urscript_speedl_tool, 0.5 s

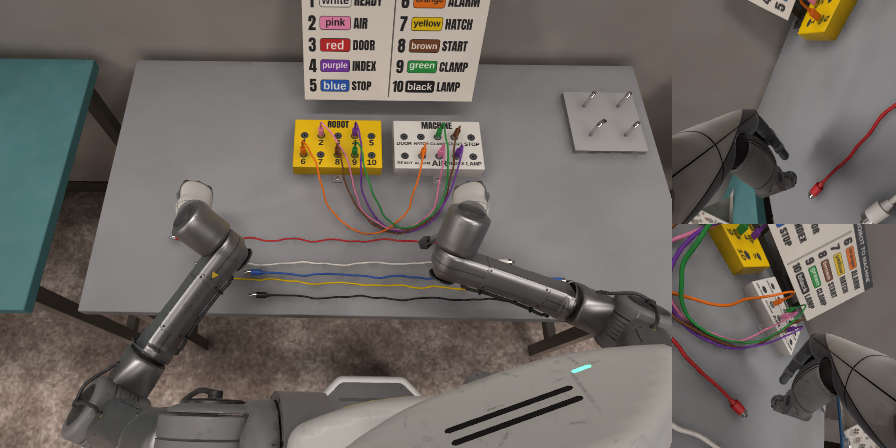R 306 950 428, 49 87 0, -1 1 100, 9, tips 16 33 135, 17 68 135, 7 47 80, -11 43 72. L -326 952 432, -50 87 1, -4 -2 -100, 10, tips 16 -32 134, 17 -69 136, 7 -47 80, -11 -43 71. Base. Camera 1040, 0 92 40, 100 0 0

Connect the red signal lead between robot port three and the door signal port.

speedl(in_tool([0.018, -0.044, 0.032, 0.00, -0.17, 0.05]), a=5) # right
rq_move(233) # right
set_thumb([0.000, 0.000, 0.000]) # right
set_index([0.000, 0.000, 0.000]) # right
set_middle([0.000, 0.000, 0.000]) # right
set_ring([0.000, 0.000, 0.000]) # right
speedl(in_tool([-0.030, 0.034, 0.060, 0.01, -0.16, -0.04]), a=5) # left
rq_move(231) # left
set_thumb([0.000, 0.000, 0.000]) # left
set_index([0.000, 0.000, 0.000]) # left
set_middle([0.000, 0.000, 0.000]) # left
set_ring([0.000, 0.000, 0.000]) # left
set_base([0.000, 0.000, 0.000])
